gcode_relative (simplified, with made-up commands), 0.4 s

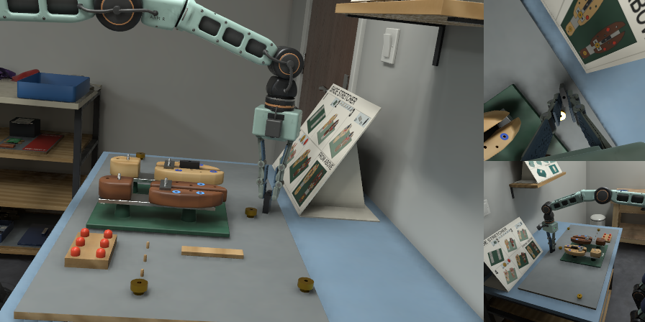R 729 28 862, 0 0 -100, 95 -31 0, 16. Base. Camera 544 -1156 1229, 10 96 -25, 99 -7 10

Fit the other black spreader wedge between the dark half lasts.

G91 G1 X0.0 Y0.0 Z0.0 A0.0 B0.0 C0.0 S0.5
